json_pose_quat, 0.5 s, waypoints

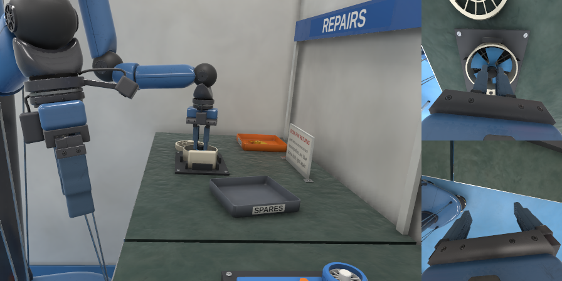R 450 -442 146, 17 -2 -98, 62 -78 12, 94. L 471 221 55, 0 0 -100, 99 13 0, 21. Base. Camera 700 -825 335, -18 95 -24, 98 20 7
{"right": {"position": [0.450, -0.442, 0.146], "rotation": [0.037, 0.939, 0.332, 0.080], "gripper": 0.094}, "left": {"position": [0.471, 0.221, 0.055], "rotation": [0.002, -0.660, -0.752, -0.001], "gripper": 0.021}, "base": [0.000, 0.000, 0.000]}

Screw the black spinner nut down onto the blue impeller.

{"right": {"position": [0.451, -0.442, 0.147]}, "left": {"position": [0.471, 0.222, 0.055], "rotation": [0.002, -0.877, -0.481, -0.001], "gripper": 0.036}}
